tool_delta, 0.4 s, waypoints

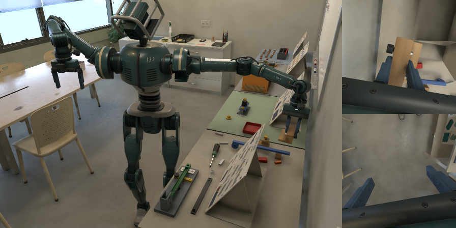R -478 442 1159, 0 100 0, 98 0 -19, 110. L 535 667 1073, -14 97 -21, -86 -1 50, 29. Base. Camera 925, -2 46 89, 100 3 0

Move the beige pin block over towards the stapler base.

R501499500 L502560387500501501491 B500500500
